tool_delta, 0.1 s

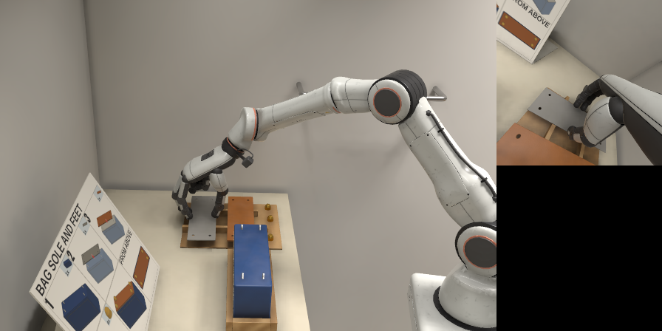R -99 821 1353, -1 100 0, -100 -1 -1, 51, tips 21 30 177, 33 100 178, 9 104 178, -14 58 84, -30 58 75. Base. Camera 862, 2 45 89, 100 -4 0

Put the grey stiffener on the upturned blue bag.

R500499495500500500485t502516497i499495499m500493498r500501497l501500499 B500500500
